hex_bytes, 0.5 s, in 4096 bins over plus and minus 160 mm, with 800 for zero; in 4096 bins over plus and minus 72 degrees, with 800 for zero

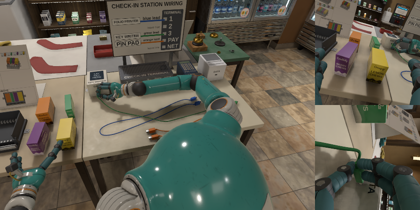R -295 660 822, -95 25 19, -25 -97 0, 4, tips 0 -26 150, 12 -7 136, -12 -3 139. L -390 582 397, -24 11 97, 94 -21 25, 126, tips 0 75 145, 12 -74 147, -12 -74 147. Base. Camera 721, 2 67 74, 100 -3 0

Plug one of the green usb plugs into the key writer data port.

7A97F78147FA8887DFFFF80080080080083D821800845826800800800800800800000800800800800800800800800800800800800
